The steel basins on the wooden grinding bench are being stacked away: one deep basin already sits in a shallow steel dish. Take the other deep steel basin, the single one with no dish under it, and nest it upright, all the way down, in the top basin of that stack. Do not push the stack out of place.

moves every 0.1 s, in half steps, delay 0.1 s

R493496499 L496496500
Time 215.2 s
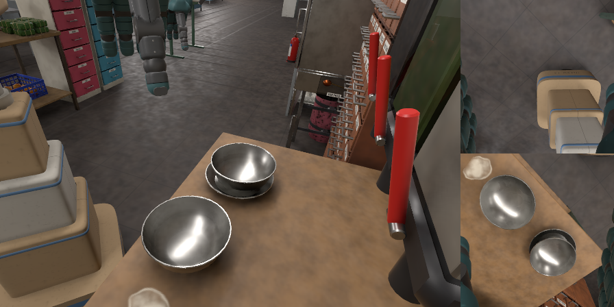C535 R469531355500600499458501591157t500404681i543593684m514593684r486593684l457593684e404476304 L448570554500600499542499409156t500597680i543407683m514407683r486407683l457407683e370518529

R495510498499496498500t500506500i500494500m500494500r500494500l500494500
R492530497495492496500t500511500i500489500m500489500r500489500l500489500
R489560497493486495500t500511500i500489500m500489500r500489500l500489500
R489584497491478491500t500510499i500489500m500489500r500489500l500489500
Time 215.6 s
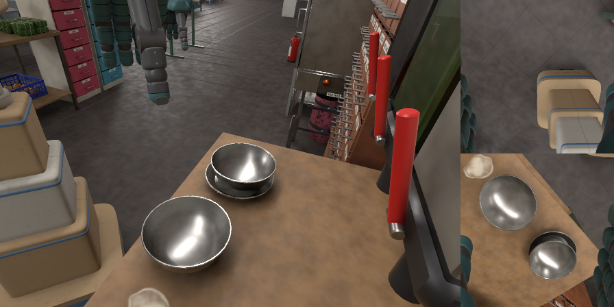C535 R469539354502600496453504588146t500412681i543584684m514584684r486584684l457584684e403482304 L448570554500600499542500409156t500597680i543407683m514407683r486407683l457407683e370518529

R487602496490474489500t500509499i500489500m500489500r500489500l500489500
R487602496490474489500t500510499i500489500m500489500r500489500l500489500
R487602497490474489500t500510499i500490499m500490499r500490499l500490499
R487602497488474490500t500511499i500490499m500490499r500490499l500490499
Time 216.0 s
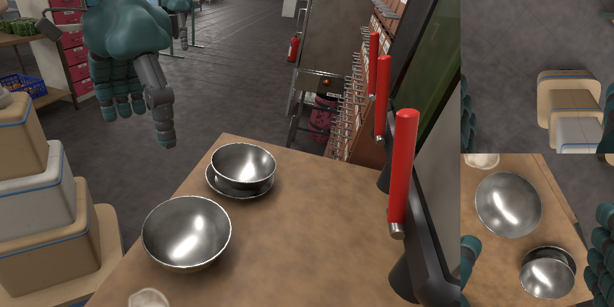C535 R467562353510599490437514576123t500423681i543571684m514571684r486571684l457571684e396504307 L448570554500600499542500409156t500597680i543407683m514407683r486407683l457407683e370518529

R487598497488474490500t500511500i500489500m500489500r500489500l500489500
R489594497490476489500t500512500i500488500m500488500r500488500l500488500
R492572497491482491500t500512500i500487500m500487500r500487500l500487500
R492550497495488494500t500512500i500488500m500488500r500488500l500488500
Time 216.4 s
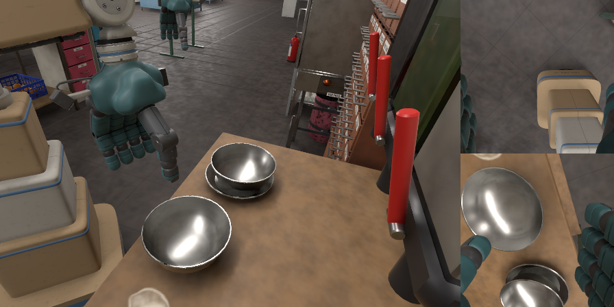C535 R466581353518597485427523564102t500433680i543560684m514560684r486560684l457560684e387520313 L448570554500600499542499409156t500597680i543407683m514407683r486407683l457407683e370518529

R495526498498492496500t500512500i500488500m500488500r500488500l500488500
R497508499t500512500i500488500m500488500r500488500l500488500
Rt500512500i500488500m500488500r500488500l500488500
Rt500512500i500488500m500488500r500488500l500488500
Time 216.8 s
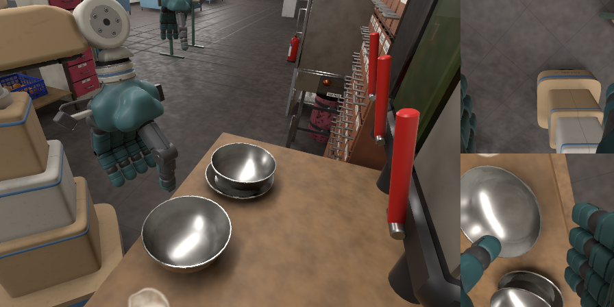C535 R466587352520597485424525560073t500446680i543545684m514545684r486545684l457545684e382527316 L448570554500600499542500409156t500597680i543407683m514407683r486407683l457407683e370518529

Rt500512500i500488500m500488500r500488500l500488500
Rt500512500i500495500m500495500r500495500l500495500
Rt500512500i500495500m500495500r500495500l500495500
R494492501t500501500i500499500m500499500r500499500l500499500
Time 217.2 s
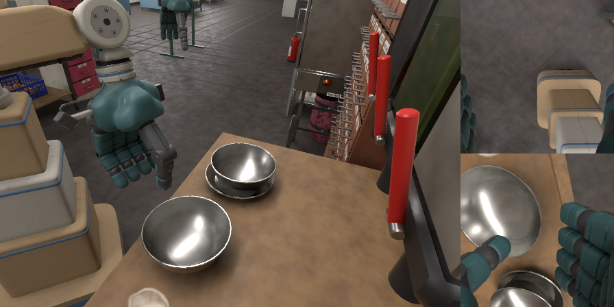C535 R466587352520597485424525560053t500456681i543535684m514535684r486535684l457535684e382527316 L448570554500600499542500409156t500597680i543407683m514407683r486407683l457407683e370518529

Rt500507498i500494499m500494499r500494499l500494499
R496494500t500503500i500497500m500497500r500497500l500497500
Rt500505500
Rt500504500
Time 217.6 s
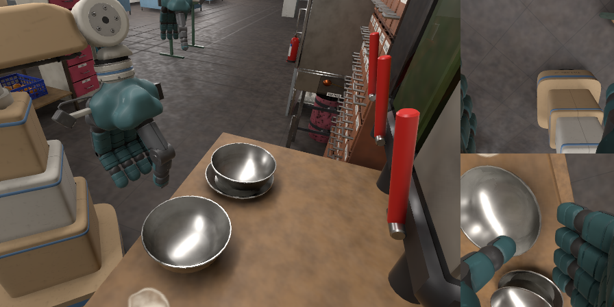C535 R465586352520597485424525560043t500462680i543531683m514531683r486531683l457531683e382526316 L448570554500600499542500409156t500597680i543407683m514407683r486407683l457407683e370518529

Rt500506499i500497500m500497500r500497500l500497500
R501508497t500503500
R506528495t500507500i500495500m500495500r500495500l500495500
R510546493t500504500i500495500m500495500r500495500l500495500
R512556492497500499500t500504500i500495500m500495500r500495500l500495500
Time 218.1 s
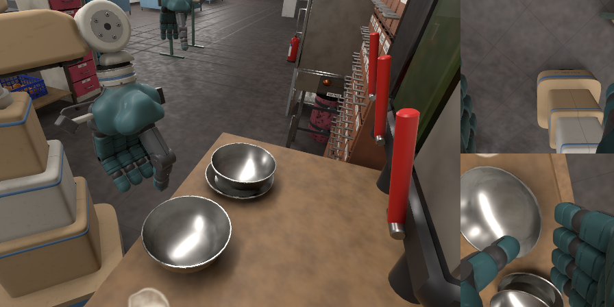C535 R467591351520597485424525560035t500467680i543528683m514528683r486528683l457528683e381530319 L448570554500600499542500409156t500597680i543407683m514407683r486407683l457407683e370518529

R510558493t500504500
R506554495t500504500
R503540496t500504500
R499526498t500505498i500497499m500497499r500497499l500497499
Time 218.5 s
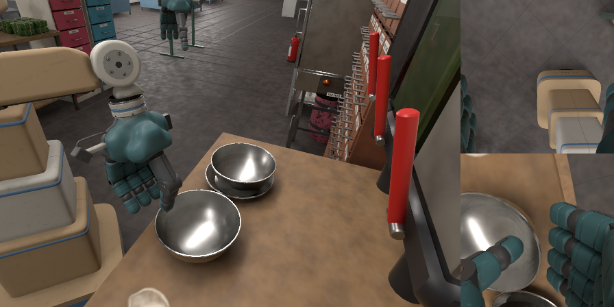C535 R469603350520597484424526560028t500470680i543524683m514524683r486524683l457524683e380535324 L448570554500600499542500409156t500597680i543407683m514407683r486407683l457407683e370518529

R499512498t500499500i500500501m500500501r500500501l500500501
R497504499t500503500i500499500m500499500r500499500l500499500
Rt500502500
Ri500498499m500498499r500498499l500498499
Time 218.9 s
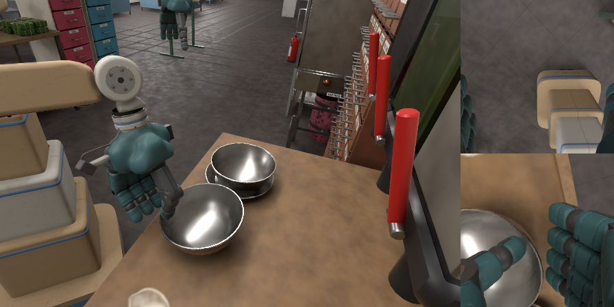C535 R469607349520597484424526559025t500473679i543523684m514523684r486523684l457523684e379537326 L448570554500600499542500409156t500597680i543407683m514407683r486407683l457407683e370518529

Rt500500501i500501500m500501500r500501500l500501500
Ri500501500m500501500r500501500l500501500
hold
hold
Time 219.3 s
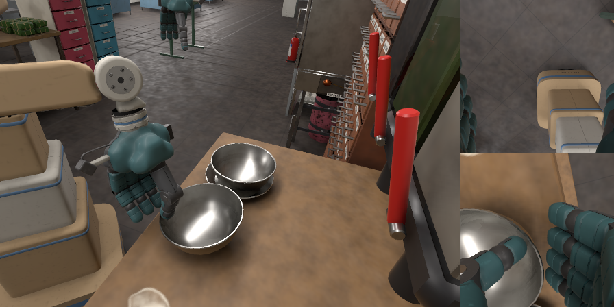C535 R469607349520597484424526559024t500474680i543523683m514523683r486523683l457523683e379537326 L448570554500600499542500409156t500597680i543407683m514407683r486407683l457407683e370518529

R498496501500494500500
R503496501500486500500
R504496500499478498500
R506496499499470498500
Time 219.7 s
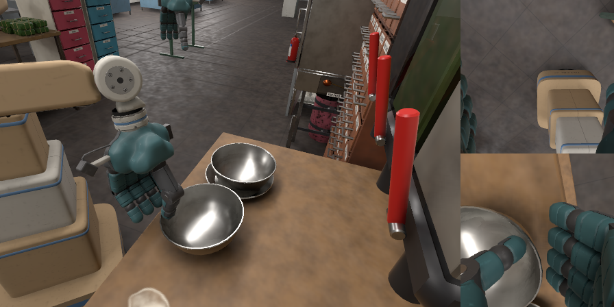C535 R470607350521597485421526556025t500473680i543523683m514523683r486523683l457523683e379537326 L448570554500600499542500409156t500597680i543407683m514407683r486407683l457407683e370518529

R506496499500468500500
R509496500502466499500
R509496500502466499500t500501500
R508496498500468500500
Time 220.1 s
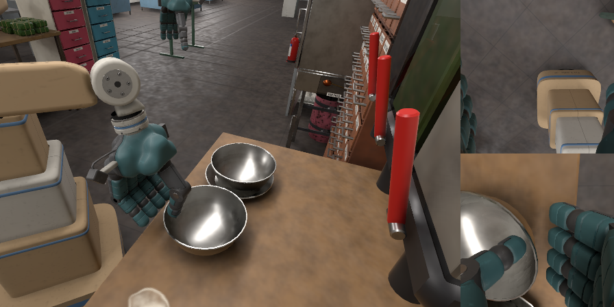C535 R472607349524597490410526535025t500473680i543523683m514523683r486523683l457523683e379535323 L448570554500600499542499409156t500597680i543407683m514407683r486407683l457407683e370518529

R504496500500472500500
R505494502499480498500
R500494500499488498500
hold
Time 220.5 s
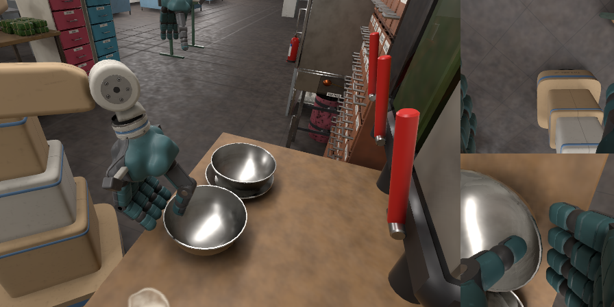C535 R474607349525597495405526516024t500474680i543523683m514523683r486523683l457523683e380533321 L448570554500600499542500409156t500597680i543407683m514407683r486407683l457407683e370518529

hold
hold
Rt500505500i500496500m500496500r500496500l500496500
hold
Rt500505500i500496500m500496500r500496500l500496500
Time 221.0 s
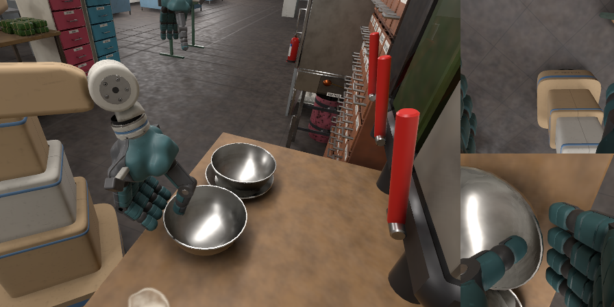C535 R474607349526596496404526514021t500475680i543522683m514522683r486522683l457522683e379533321 L448570554500600499542500409156t500597680i543407683m514407683r486407683l457407683e370518529

R498496501t500505500i500496500m500496500r500496500l500496500
Rt500505500i500496500m500496500r500496500l500496500
Rt500505500i500496500m500496500r500496500l500496500
Rt500505500i500496500m500496500r500496500l500496500
